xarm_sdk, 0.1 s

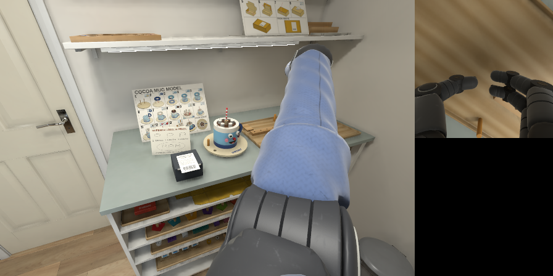R 107 -1261 68, -13 -2 -99, 11 99 -3, 21, tips 0 -23 159, 15 21 160, -15 21 160. Base. Head -60 32. Camera 92 -85 561, 43 -73 -53, -86 -51 -1
arm.set_servo_cartesian([107.3, -1260.6, 68.5, -178.2, -7.5, 173.3])
arm.set_gripper_position(119)
arm.move_thumb(0.0, -22.7, 159.0)
arm.move_index(15.2, 21.1, 160.4)
arm.move_middle(-15.2, 21.1, 160.0)
base.move(0.0, 0.0, 0.0)
head.move(-59.6, 31.7)

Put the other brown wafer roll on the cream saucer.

arm.set_servo_cartesian([111.2, -1262.9, 64.3, -178.4, -8.0, 173.3])
arm.move_thumb(0.0, -22.7, 158.9)
arm.move_index(15.2, 21.3, 160.4)
arm.move_middle(-15.2, 21.2, 159.9)
base.move(20.6, -20.9, 3.2)
